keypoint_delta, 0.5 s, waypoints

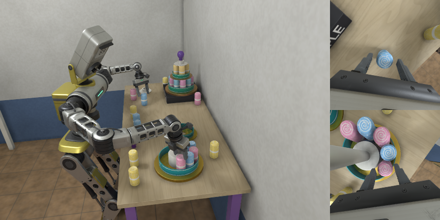R 40 778 961, 17 97 19, 75 0 -66, 51. L -198 812 1733, 15 97 -21, -80 0 -60, 68. Base. Camera 1707, -2 48 87, 100 5 0

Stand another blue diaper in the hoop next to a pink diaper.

R441460455500501501500501501 L501512499519500518477500487 B500500500
